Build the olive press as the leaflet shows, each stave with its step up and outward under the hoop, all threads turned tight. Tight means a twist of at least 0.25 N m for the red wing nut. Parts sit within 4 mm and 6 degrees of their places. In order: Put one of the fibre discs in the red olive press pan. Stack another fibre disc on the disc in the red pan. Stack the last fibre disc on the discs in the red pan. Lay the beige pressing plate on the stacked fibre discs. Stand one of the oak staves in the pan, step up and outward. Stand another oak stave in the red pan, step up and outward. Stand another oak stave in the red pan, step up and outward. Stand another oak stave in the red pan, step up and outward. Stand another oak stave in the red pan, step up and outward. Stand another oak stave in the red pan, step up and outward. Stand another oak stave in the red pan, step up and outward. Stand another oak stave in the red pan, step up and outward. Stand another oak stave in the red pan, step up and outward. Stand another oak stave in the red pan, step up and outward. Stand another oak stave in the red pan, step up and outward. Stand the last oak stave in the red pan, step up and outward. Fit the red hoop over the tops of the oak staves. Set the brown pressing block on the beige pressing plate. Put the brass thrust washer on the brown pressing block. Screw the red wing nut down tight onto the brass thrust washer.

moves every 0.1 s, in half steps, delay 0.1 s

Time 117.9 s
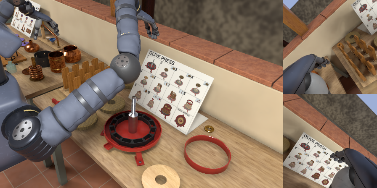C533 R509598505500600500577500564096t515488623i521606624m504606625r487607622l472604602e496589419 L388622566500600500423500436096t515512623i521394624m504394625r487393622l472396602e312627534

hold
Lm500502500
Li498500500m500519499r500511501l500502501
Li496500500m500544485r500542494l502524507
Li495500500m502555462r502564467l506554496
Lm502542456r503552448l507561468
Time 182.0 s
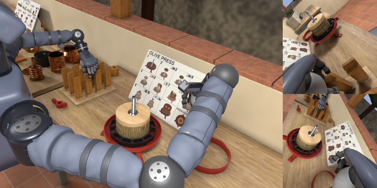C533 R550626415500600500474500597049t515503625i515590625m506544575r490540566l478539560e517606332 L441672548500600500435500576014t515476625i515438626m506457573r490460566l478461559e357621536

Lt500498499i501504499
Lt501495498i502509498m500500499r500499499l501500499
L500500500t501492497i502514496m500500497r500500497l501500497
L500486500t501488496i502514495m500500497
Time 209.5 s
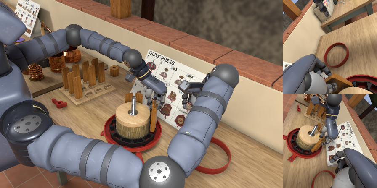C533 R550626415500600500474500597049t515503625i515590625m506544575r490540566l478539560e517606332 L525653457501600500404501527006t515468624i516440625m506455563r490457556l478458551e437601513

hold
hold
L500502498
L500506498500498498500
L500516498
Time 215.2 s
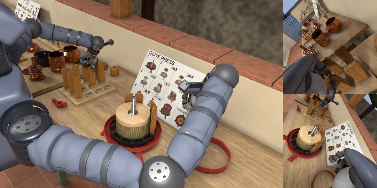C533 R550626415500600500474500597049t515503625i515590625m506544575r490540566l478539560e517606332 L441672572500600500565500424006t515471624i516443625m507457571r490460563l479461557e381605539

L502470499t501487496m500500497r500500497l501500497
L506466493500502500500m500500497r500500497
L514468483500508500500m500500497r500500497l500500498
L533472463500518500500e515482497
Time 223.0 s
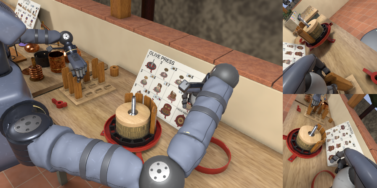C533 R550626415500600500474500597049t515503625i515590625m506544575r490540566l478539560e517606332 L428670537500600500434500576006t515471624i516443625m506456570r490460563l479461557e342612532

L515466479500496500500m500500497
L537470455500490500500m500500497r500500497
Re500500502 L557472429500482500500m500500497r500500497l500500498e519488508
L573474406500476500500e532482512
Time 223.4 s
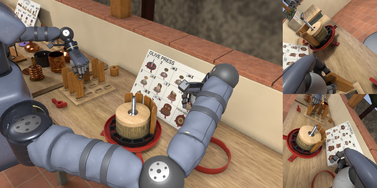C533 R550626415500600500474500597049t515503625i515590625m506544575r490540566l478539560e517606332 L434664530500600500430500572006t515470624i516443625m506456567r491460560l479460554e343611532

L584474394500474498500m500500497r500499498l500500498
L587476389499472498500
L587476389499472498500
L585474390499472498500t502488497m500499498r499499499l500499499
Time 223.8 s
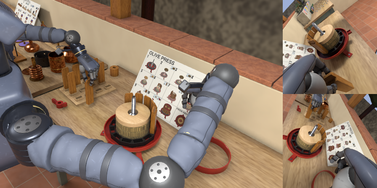C533 R550626415500600500474500597049t515503625i515590625m506544575r490540566l478539560e517606332 L451658508500600500418500557006t515470624i516442625m506456564r491460558l479460552e353608536

L585472388499472498500e616460513
L585472388499472498500e629452503
L583474390500472498500r500499499l500499499e638452491
L574480402499476498500e630462479
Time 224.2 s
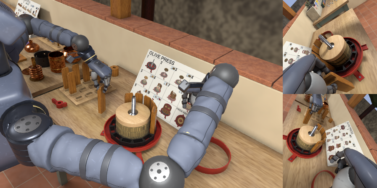C533 R550626415500600500474500597049t515503625i515590625m506544575r490540566l478539560e517606332 L469653484501600500408501540007t515470624i516442625m506455562r490459557l479459551e377600539

L564488420499480498500
L542502450498486500500
L524510475498492500500
L510510494
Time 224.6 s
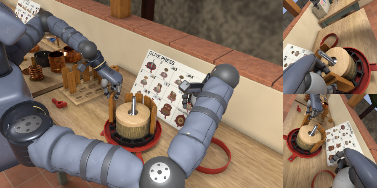C533 R550626414500600500474500597049t515503625i515590625m506544575r490540566l478539560e517606332 L481652470501600500404501528007t515470624i516442625m506455562r490458556l478458551e400594534

hold
L498500500500500498500
L498498500
hold
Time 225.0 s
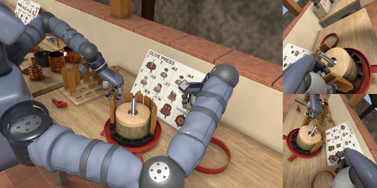C533 R550626415500600500474500597049t515503625i515590625m506544575r490540566l478539560e517606332 L482653469502600500404502527007t515470624i516442625m506455562r490458556l478458551e402595534

L500500500
L500502500
L500506500500498500500
L500514500
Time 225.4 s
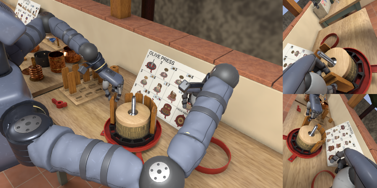C533 R550626415500600500474500597049t515503625i515590625m506544575r490540566l478539560e517606332 L482653469502600500404502527007t515470624i516442625m506455562r490458556l478458551e402595534

L498520500
L498516500
hold
hold
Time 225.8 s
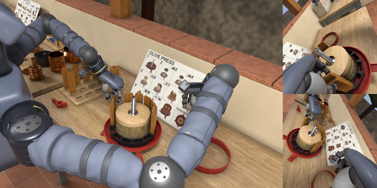C533 R550626415500600500474500597049t515503625i515590625m506544575r490540566l478539560e517606332 L482656469502600500404502526007t515470624i516442625m506455562r490458556l478458551e402597534

hold
L500518500t501494498i501506498
L500532500t499500500i500501500
L500512500t500502500i500498500
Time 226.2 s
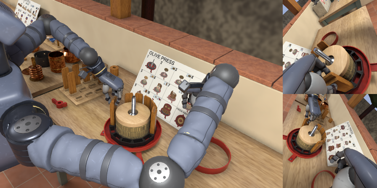C533 R550626415500600500474500597049t515503625i515590625m506544575r490540566l478539560e517606332 L482659469502600500404502526007t515471624i516442625m506455562r490458556l478458551e403597534

L500478500t500502500i500497500
L500452500t500503500i499496500e493466496
L494440507t500507500i499490500m500500502r500501502l500501501
L480446532500506500500t500515500i499482500m500501507l500502505
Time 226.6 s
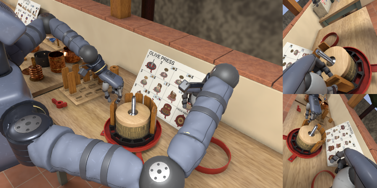C533 R550626415500600500474500597049t515503625i515590625m506544575r490540566l478539560e517606332 L482653469502600500404502526012t515474624i516438625m506455562r490458556l478458551e402596534

L461462561500512502500t500517500i500479500m500501505r500501506l500501504
L440480589500518502500t500511500i500485500m500501508l501502504
L427492604500520500500t500505500m500500506l501501504
L419504609500522500500r500500502l501501504
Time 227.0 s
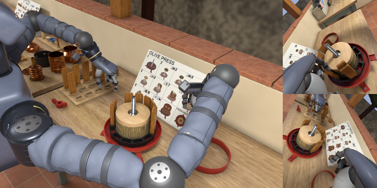C533 R550626415500600500474500597049t515503625i515590625m506544575r490540566l478539560e517606332 L472646484502600500407502536038t515490624i515417625m506457570r490459562l478461556e386595537

L417512608501524502500r500500502e380538497
L416518606501524502500m500500501r500500502e390532487
Re499492498 L414520605501524502500r500500502l500500501e400530481
L411522602501524502500r500500502
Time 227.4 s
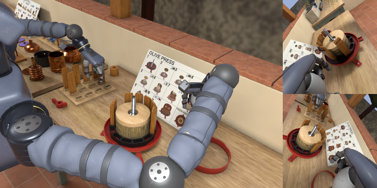C533 R550627415500600500474500597049t515503625i515590625m506544575r490540566l478539560e517606332 L455649507501600500414501550039t515491624i515416625m506456574r490459564l479461559e360603537

L409522602501522502500
L411522601501522502500
L411522601501524502500
L413522599501524502500
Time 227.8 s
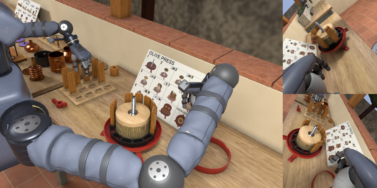C533 R550626415500600500474500597049t515503625i515590625m506544575r490540566l478539560e517605332 L435653529501600500423501564039t515491624i515416625m506456574r490460566l479461559e343609532

L418520596502522500500
L432520581502518500500
L449522560501514502500
L474524533
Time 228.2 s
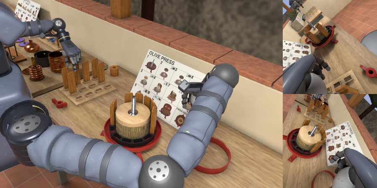C533 R550626415500600500474500597049t515503625i515590625m506544575r490540566l478539560e517605332 L419658547501600500433501574039t515491624i515416625m506456574r490460566l479461559e337611529

L493522513
L500514502
hold
L500500500
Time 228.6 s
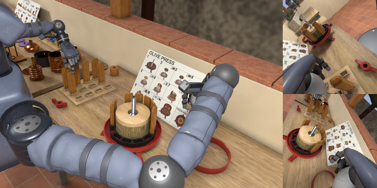C533 R550626415500600500474500597049t515503625i515590625m506544575r490540566l478539560e517605332 L417662550500600500434500575039t515491624i515416625m506456574r490460566l479461559e337611529

hold
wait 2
L502510499t500492500i500508500
L503522497t500488500i500512500
L503536497t500489500i500512500
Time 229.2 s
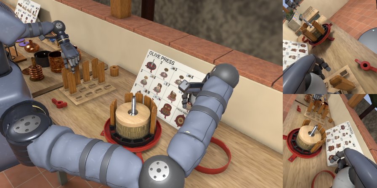C533 R550626415500600500474500597049t515503625i515590625m506544575r490540566l478539560e517605332 L417663550500600500434500575034t515487624i515420625m506456574r490460566l479461559e338611530

L504542499t500490500i500512500
L502538499t500491500i500512500
L500530498t500491500i501512500
L500516500t500490500i500506500
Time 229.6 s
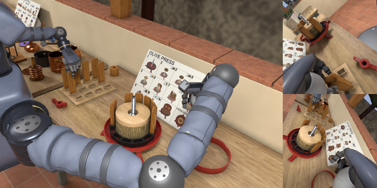C533 R550626415500600500474500597049t515503625i515590625m506544575r490540566l478539560e517605332 L418671550500600500434500575014t515474624i515435626m506456574r490460566l479461559e338612530

Lt500498500
Lt501497498i501505498m499500500r500500499l500500499
L500500500t501493497i502510496m500500497r500500497l501500498
L500488500t501489497i502512496l501500497
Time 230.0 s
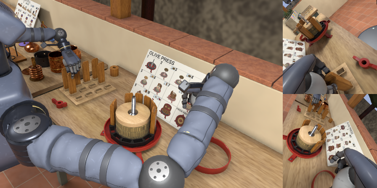C533 R550626415500600500474500597049t515503625i515590625m506544575r490540566l478539560e517605332 L418672549500600500434500575007t515471624i516440625m506456573r490460565l479461559e339612530

L500472498m500500497r500500497
L506464493t501489497m500500497r500500497l501500497
L514466485t501489497i502511497m500500497
L537470463m500500497r500500497l500500498
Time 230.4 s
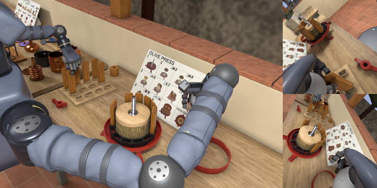C533 R550626415500600500474500597049t515503625i515590625m506544575r490540566l478539560e517605332 L418667549500600500434500575006t515470624i516442625m506456569r490460561l479461556e338612530

L561474440m500500497r500500497l500500498
Re500500502 L582478420500498500500e535486516
L593478409i501511496m500500497r499499497l500499498e549482520
L597478401499498498500
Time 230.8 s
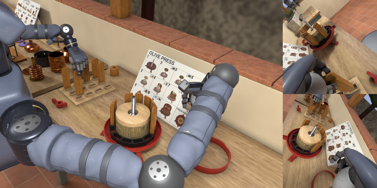C533 R550626415500600500474500597049t515503625i515590625m506544575r490540566l478539560e517605332 L433662535500600501434499575006t515470624i517442625m506456566r491460559l479461553e343610532

L595480401
L594478403499496498500m500499498r500499499l500499499
L594478403e590476519
L596476403e604470514
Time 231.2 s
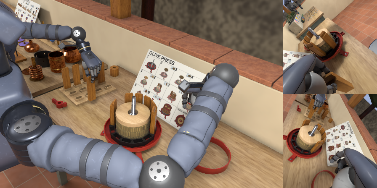C533 R550626415500600500474500597049t515503625i515590625m506544575r490540566l478539560e517605332 L453657514500600500432500574006t515470624i516442625m506455563r490459557l478460552e358607537

L596474403500498498500r500498499l500499499e609470507
L596476403498496500500e615472498
L596476405499496498500e615474490
L585484415e607476482
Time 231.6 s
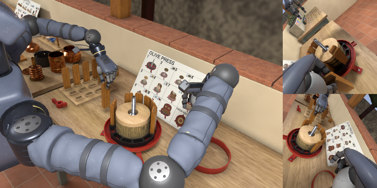C533 R550626415500600500474500597049t515503625i515590625m506544575r490540566l478539560e517605332 L474652493500600499431500573006t515470624i516442625m506455562r490457556l478458551e381601539

L572492426e591480478
L550506452
L528512476
L510510492
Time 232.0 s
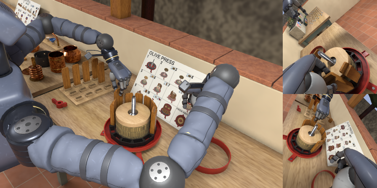C533 R550627414500600500474500597049t515503625i515590625m506544575r490540566l478539560e517605332 L487652479500600499431501572006t515470624i516442625m506455562r490457556l478458551e401597535

hold
hold
L498500500
L498500500500498500500
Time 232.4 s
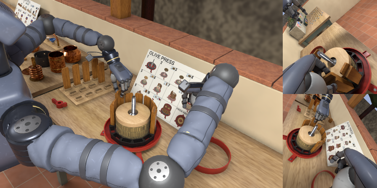C533 R550626415500600500474500597049t515503625i515590625m506544575r490540566l478539560e517605332 L488652479501600499431501572006t515470624i516442625m506455562r490457556l478458551e402597534

L498502500498498500500
L498506500497498497500
L498514500499498498500
L500520502
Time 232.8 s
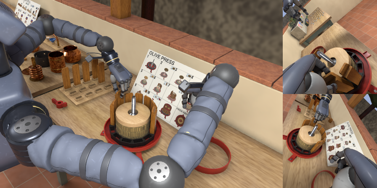C533 R550626415500600500474500597049t515503625i515590625m506544575r490540566l478539560e517605332 L488653479502600498430503571006t515470624i516442625m506455562r490457556l478458551e402598535

L500514500
hold
hold
hold
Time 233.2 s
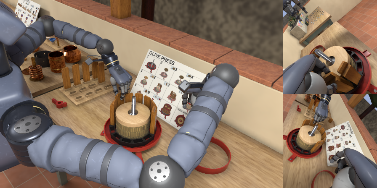C533 R550626415500600500474500597049t515503625i515590625m506544575r490540566l478539560e517605332 L488656479502600498429503571006t515470624i516442625m506455562r490457556l478458551e402599535

L500518500t501495499i501506498
L500532500t501500500i500501500
L500514502t500502500i500499500
L500478502t500502500i500497500e496484499
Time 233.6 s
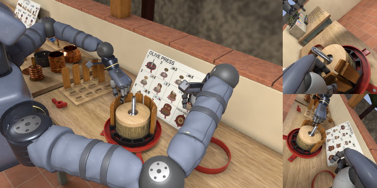C533 R550626415500600500474500597049t515503625i515590625m506544575r490540566l478539560e517605332 L488660479502600498429503571008t516471624i516441626m506455562r490457556l478458551e402601535

L498452501t500503500i500496500
L495440505t499507500i499489500m500500502r500501502l500501501
L481446528t499515500i499482500m500503504r500504504l501502505
L462460557t500518500i500480500m500500506r500501505l500501504
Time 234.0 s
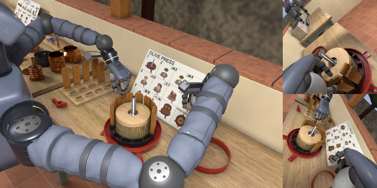C533 R550626414500600500474500597049t515503625i515590625m506544575r490540566l478539560e517605332 L487650480503600498429503571017t515476624i515433626m506455563r490457557l478459551e400597535

L443478587500502502500t500512500i500486500m500500506r500501503l501502504e420508518
L431490605m500500506r500499505l501501504e408514516
L425500612501502502500m500500505l501501504e405518511
L423506610501504502500m500500504l500499503e408522505
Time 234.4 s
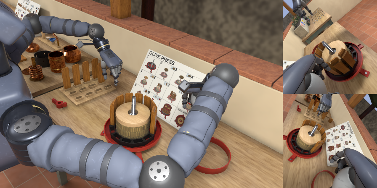C533 R550626415500600500474500597049t515503625i515590625m506544575r490540566l478539560e517605332 L474646499502600498430503571039t515491624i515416626m506456571r490459562l479461557e385598538

L423512610r500500502l500500501e420522500
L423516610l500500501
L423518610501502502500r500501501
L421518609501504502500r500501501
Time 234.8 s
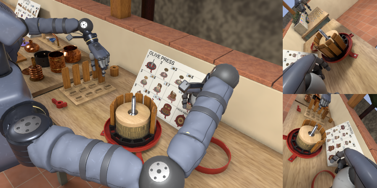C533 R550626415500600500474500597049t515503625i515590625m506544575r490540566l478539560e517606332 L458648523502600499431502573040t515491624i515416626m506456574r490459565l479461559e366604539

L420518607
L418518604501502502500e459508491
L418518604e465502490
L418520604502502500500
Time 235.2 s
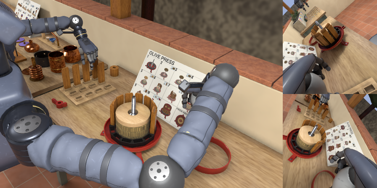C533 R550626415500600500474500597049t515503625i515590625m506544575r490540566l478539560e517605332 L440652546501600499433501574040t515491624i515416626m506456574r490460566l479461560e355607537

L419520602502504500500
L422520597
L434522579501502502500
L452522559
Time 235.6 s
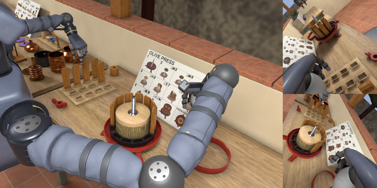C533 R550626415500600500474500597049t515503625i515590625m506544575r490540566l478539560e517605332 L423657567501600499434501575040t515491624i515416626m506456574r490460566l479461560e352609536

L476522533
L491522512
L500514502
hold
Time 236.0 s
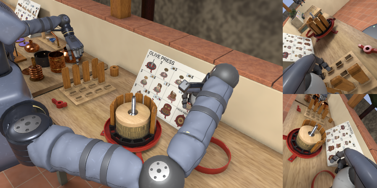C533 R550626415500600500474500597049t515503625i515590625m506544575r490540566l478539560e517605332 L418661573500600500434500575040t515491624i515416626m506456574r490460566l479461560e353610536

hold
hold
L502510499t500491500i500508500
L505522497t500488500i500511500
L505536497t500489500i500511500
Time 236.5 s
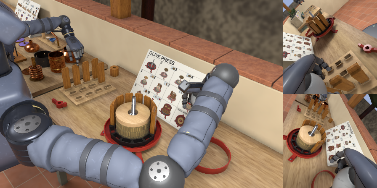C533 R550626415500600500474500597049t515503625i515590625m506544575r490540566l478539560e517605332 L419663573500600500434500575034t515487624i515420626m506456574r490460566l479461560e353610536

L505542497t500490500i500513500e503504503
L500538498t500491500i500513500e503504503
L500528498t500491500i500513500e501502502
L500516500t500490500i500507500
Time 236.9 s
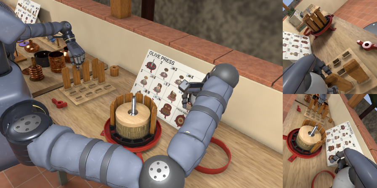C533 R550627415500600500474500597049t515503625i515590625m506544575r490540566l478539560e517605332 L419671572500600500434500575013t515474624i515436626m506456574r490460566l479461560e354611536

L500504500t501499500i501504499
Lt500495498i501507497m500500499r500500499l500500499
L500500500t501491497i502513496m500500497r500500497l501500497
L500486500t501489497i502513496m500500497
